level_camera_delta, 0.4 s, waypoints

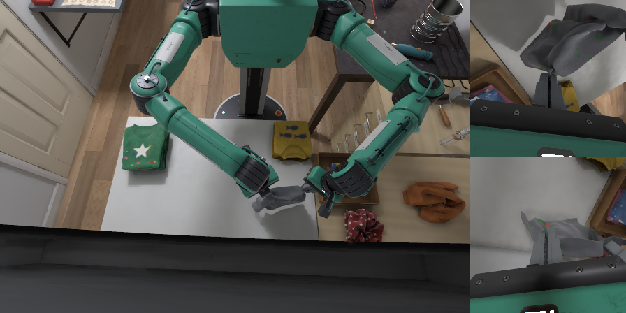R 87 741 187, 24 97 9, 85 -26 46, 3. L 236 748 183, -24 96 12, -76 -26 59, 2. Base. Camera 970, -1 93 37, 100 1 0

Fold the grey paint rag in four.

R458473523501500500497 L456469523503507500499 B500500500
